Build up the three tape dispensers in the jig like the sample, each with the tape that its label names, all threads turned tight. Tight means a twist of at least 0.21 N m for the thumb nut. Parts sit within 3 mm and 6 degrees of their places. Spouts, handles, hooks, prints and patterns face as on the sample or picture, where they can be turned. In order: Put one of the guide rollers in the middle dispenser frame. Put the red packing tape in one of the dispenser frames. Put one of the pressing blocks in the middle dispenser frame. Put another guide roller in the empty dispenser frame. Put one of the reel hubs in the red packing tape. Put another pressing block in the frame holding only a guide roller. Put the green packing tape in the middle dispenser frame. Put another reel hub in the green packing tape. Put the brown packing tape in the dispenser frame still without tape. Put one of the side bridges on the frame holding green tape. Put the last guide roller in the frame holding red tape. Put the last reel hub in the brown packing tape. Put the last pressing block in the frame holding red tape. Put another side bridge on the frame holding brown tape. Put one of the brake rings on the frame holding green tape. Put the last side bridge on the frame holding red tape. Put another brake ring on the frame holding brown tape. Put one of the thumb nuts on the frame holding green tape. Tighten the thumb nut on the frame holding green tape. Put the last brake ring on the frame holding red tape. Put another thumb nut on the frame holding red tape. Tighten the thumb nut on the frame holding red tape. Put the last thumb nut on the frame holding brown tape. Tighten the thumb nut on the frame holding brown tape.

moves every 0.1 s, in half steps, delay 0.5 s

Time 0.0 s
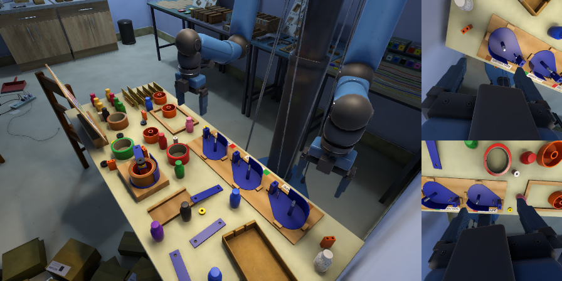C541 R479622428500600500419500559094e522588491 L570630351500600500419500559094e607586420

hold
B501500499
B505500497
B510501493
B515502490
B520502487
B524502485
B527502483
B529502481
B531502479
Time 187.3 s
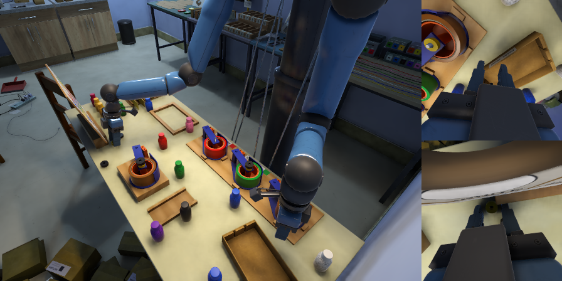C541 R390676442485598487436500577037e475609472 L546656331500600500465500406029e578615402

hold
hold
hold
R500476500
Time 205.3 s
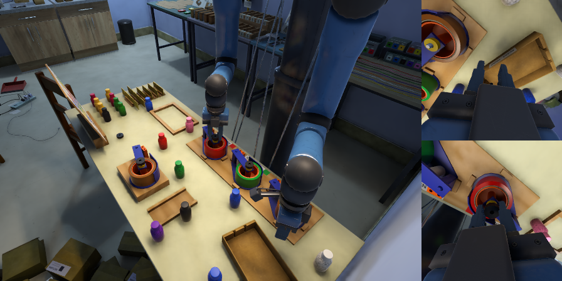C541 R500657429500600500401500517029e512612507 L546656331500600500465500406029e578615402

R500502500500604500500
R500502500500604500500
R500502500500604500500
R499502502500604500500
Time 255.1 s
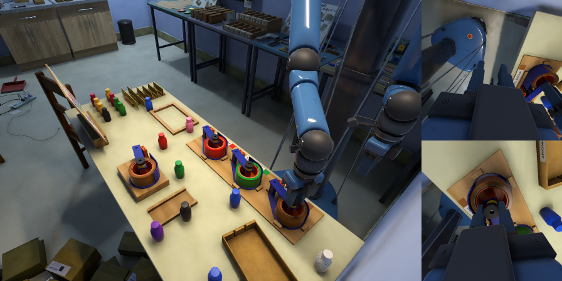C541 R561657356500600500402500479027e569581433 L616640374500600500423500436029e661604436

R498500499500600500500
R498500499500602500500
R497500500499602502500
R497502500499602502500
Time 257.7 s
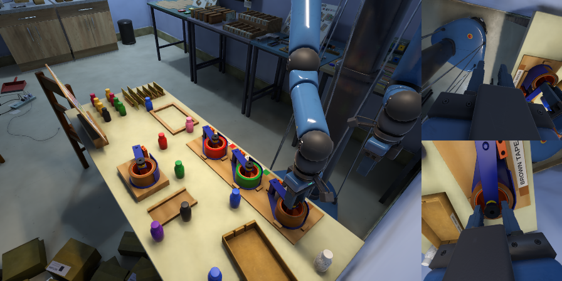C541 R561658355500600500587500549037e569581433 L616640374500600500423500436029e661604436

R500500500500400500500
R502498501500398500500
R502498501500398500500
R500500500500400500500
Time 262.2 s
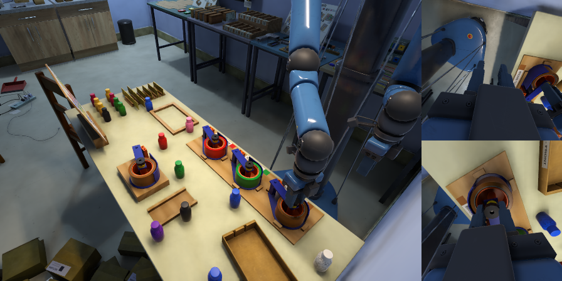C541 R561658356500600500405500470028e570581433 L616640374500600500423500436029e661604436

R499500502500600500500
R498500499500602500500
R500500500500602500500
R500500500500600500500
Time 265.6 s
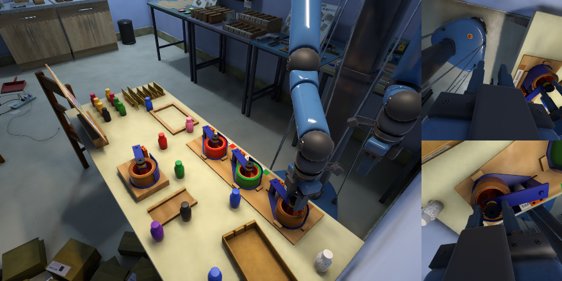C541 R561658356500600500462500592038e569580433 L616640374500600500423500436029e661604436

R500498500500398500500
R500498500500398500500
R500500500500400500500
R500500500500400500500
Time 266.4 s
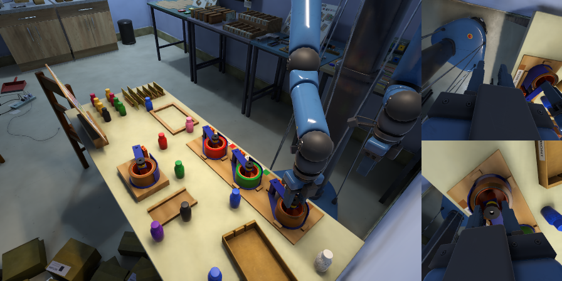C541 R561658355500600500407500464038e569580433 L616640374500600500423500436029e661604436

R499500502500400500500
R500500500500400500500
R500500500500400500500
R500500500500406500500
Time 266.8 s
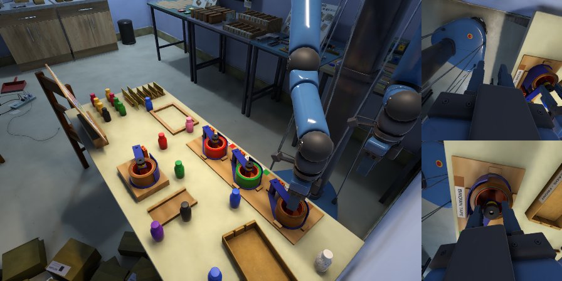C541 R561658355500600500458500409038e569580433 L616640374500600500423500436029e661604436

R500500500500442500500
R500498500500480500500
hold
R500500500500500500462
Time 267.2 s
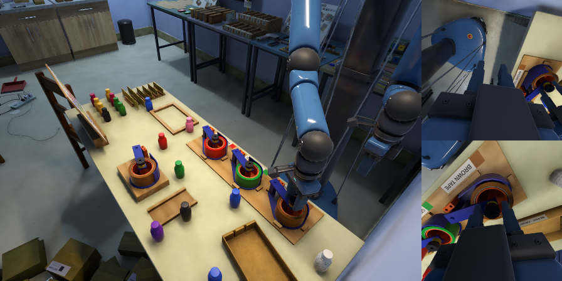C541 R561658356500600500524500403038e569580433 L616640374500600500423500436029e661604436

hold
hold
hold
hold
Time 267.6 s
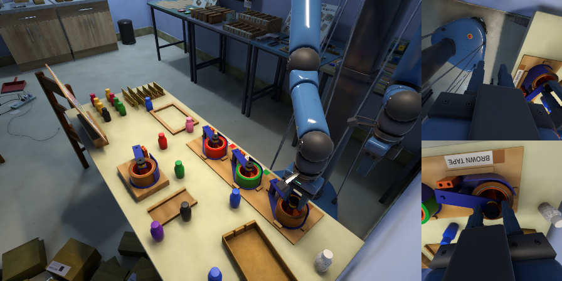C541 R561658356500600500571500430038e569580433 L616640374500600500423500436029e661604436

hold
hold
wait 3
R500500500500546500500
R500500500500592500500
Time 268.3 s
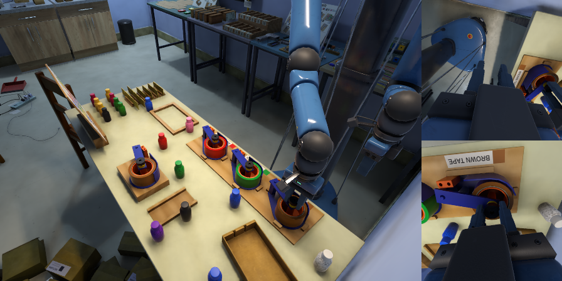C541 R561658356500600500571500430029e569580433 L616640374500600500423500436029e661604436

R500500500500608500500
R500500500500610500500
R500500500500610500500
R500500500500612500500
R501500498500614500500
R501500498500616500500
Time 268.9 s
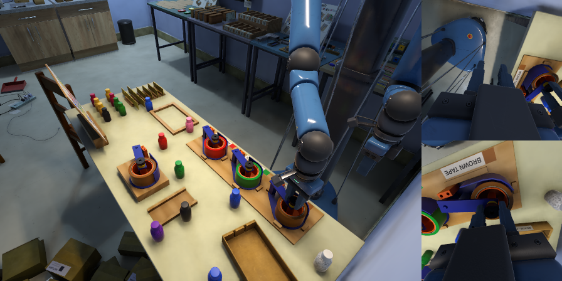C541 R561658356500600500545500410029e569580433 L616640374500600500423500436029e661604436

R500500500500618500500
R500500500500618500500
R500500500500614500500
R500500500500614500500
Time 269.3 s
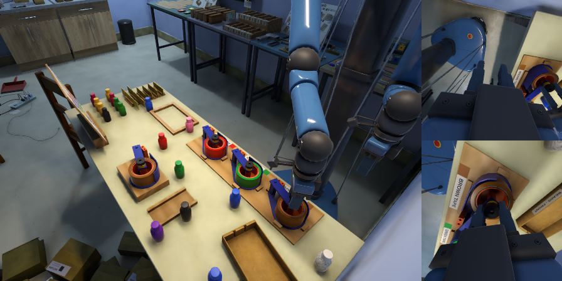C541 R561658356500600500468500405029e569580433 L616640374500600500423500436029e661604436

R500500500500616500500
R500500500500618500500
R500500500500620500500
R500500500500618500500
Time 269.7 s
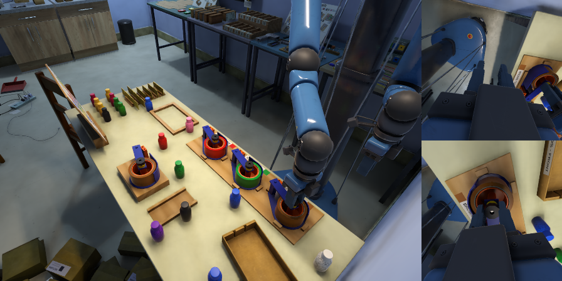C541 R561658356500600500409500459028e569581433 L616640374500600500423500436029e661604436

R500500503500616500500
R502500501500618500500
R500500500500618500500
R500500500500616500500
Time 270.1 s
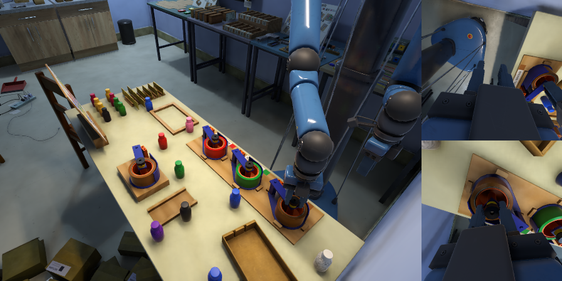C541 R561658355500600500404500527030e570581433 L616640374500600500423500436029e661604436

R500500500500616500500
R500500500500610500500
R500500500500572500500
R500500500500530500500
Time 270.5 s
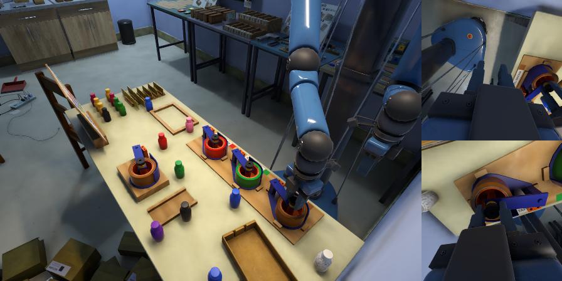C541 R561658356500600500455500589030e569581433 L616640374500600500423500436029e661604436

R500500500500512500500
hold
hold
R500500500500498500500
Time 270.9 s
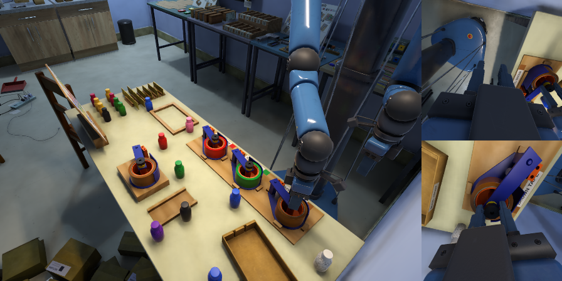C541 R561658356500600500542500591030e569581433 L616640374500600500423500436029e661604436

R502500501500490500500
hold
R500500500500496500510
hold
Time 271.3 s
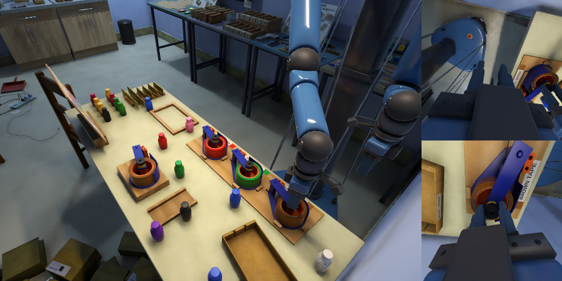C541 R561658356500600500552500585028e569581433 L616640374500600500423500436029e661604436

hold
hold
hold
hold
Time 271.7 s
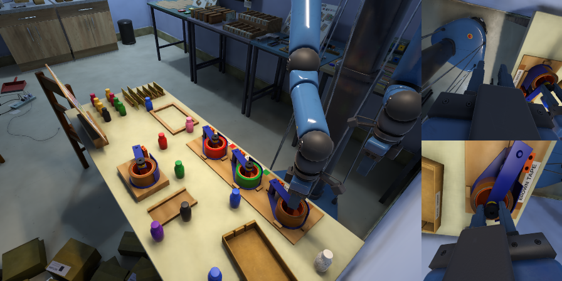C541 R561658356500600500549500587028e570581433 L616640374500600500423500436029e661604436

R502496501
R502480501
R502460501
R500436500
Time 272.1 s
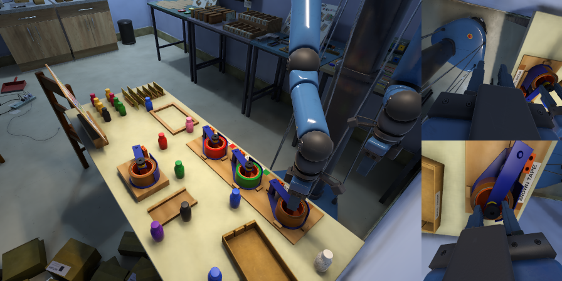C541 R561658356500600500549500587038e569581433 L616640374500600500423500436029e661604436

R500418500
R499410502
R500414500
R500432500
R500452500
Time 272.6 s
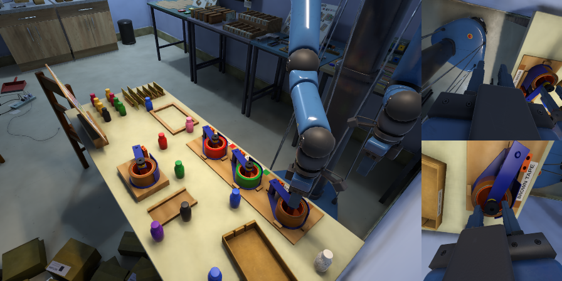C541 R561654356500600500548500587038e570582434 L616640374500600500423500436029e661604436

R500476500
hold
hold
hold
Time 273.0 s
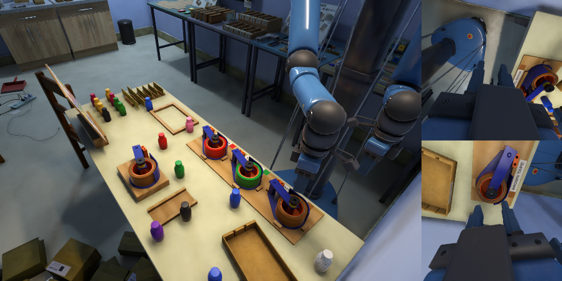C541 R561635356500600500548500587038e570583435 L616640374500600500423500436029e661604436

hold
hold
hold
hold
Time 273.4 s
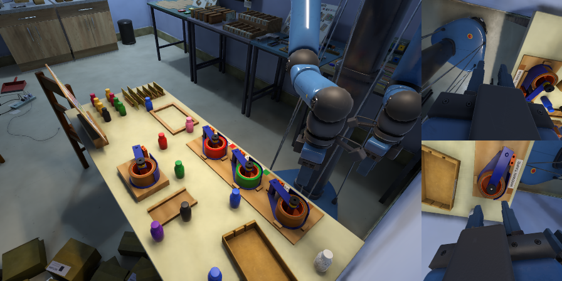C541 R561629356500600500548500587038e570582434 L616640374500600500423500436029e661604436

hold
hold
hold
hold
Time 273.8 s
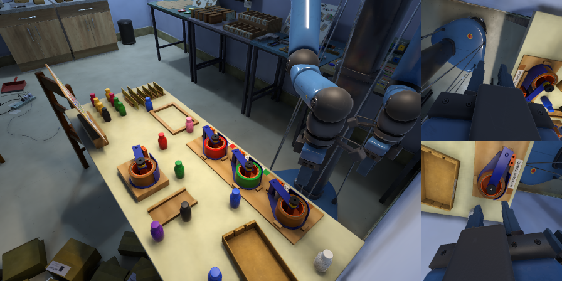C541 R561629356500600500548500587038e570582434 L616640374500600500423500436029e661604436

hold
hold
hold
hold
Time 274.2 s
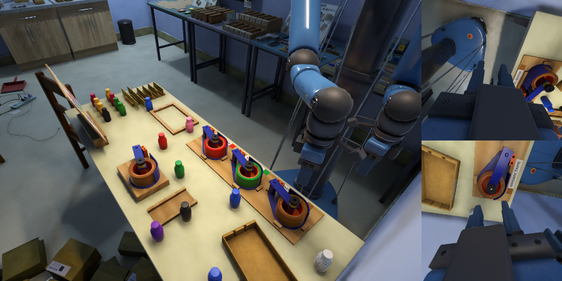C541 R561629356500600500548500587038e570582434 L616640374500600500423500436029e661604436

done
